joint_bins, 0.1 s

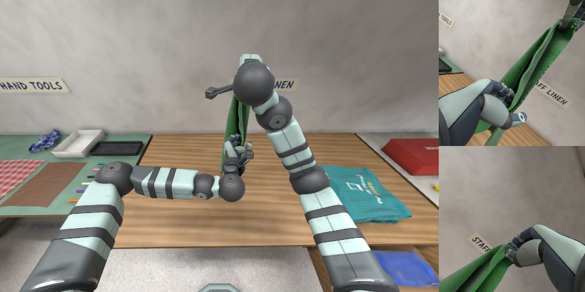R joints 81 7 145 101 6 100 -138, 595 -73 1382, 70 -10 -71, 70 -10 71, 0, tips 12 39 102, 15 51 106, 2 48 105, -11 43 102. L joints 88 15 83 114 -14 90 -12, 544 -88 1192, 70 -71 -10, -71 -70 0, 32, tips 13 -19 104, 18 -62 105, 4 -64 105, -11 -62 102. Torso joints 793. Base. Head 0 42. Camera 139 0 1533, 74 0 -67, 0 -100 0

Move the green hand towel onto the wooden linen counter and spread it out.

128 128 128 128 128 128 128 0 128 128 128 128 128 128 128 128 128 128 128 128 128 129 129 128 128 127 127 65 128 120 126 128 133 127 128 130 128 128 130 128 128 128 128 128 128 128
